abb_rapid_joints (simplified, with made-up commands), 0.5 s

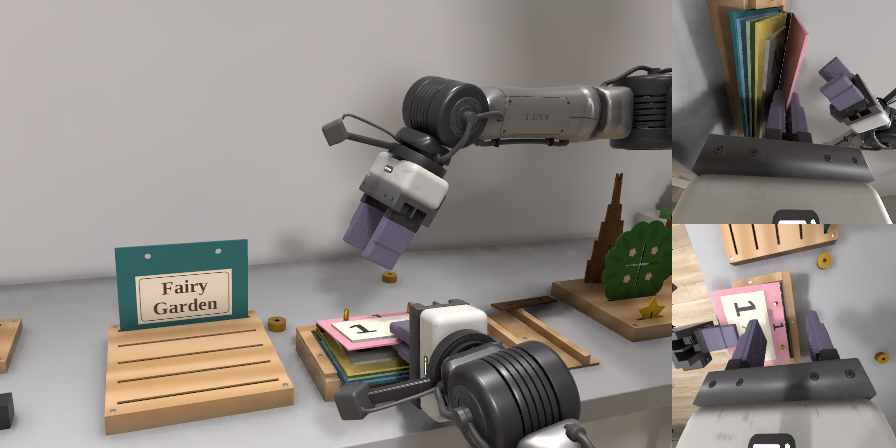R joints 77 48 -82 111 -103 64 10, 532 -152 129, 28 38 -88, 81 -59 0, 50. L joints -2 -9 -34 115 3 -39 80, 448 -98 65, 78 -60 -18, 15 -11 98, 4. Torso joints 360. Base. Camera 212 406 343, 53 -80 -28, -83 -56 4
T_ROB_R: MoveAbsJ [76.6,48.0,-82.0,111.3,-103.4,63.7,9.8], v10, fine, tool0;
T_ROB_R: g_MoveTo 50.3;
T_ROB_L: MoveAbsJ [-1.9,-8.7,-34.2,115.1,2.5,-39.4,79.5], v10, fine, tool0;
T_ROB_L: g_MoveTo 4.0;
Set_torso [360.2];
Set_base [0.0,0.0,0.0];

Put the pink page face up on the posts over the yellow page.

T_ROB_L: g_MoveTo 14.7;
